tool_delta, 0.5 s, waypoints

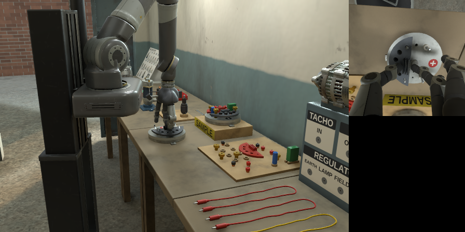R -31 478 1450, 0 100 0, -33 0 94, 22, tips 0 -24 175, 30 95 176, 0 21 178, -30 97 176. Base. Camera 1353, 0 29 96, 100 1 0

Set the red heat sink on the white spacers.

R498498488500500498499t500500500i500500500m500500500r500499500 B500500500
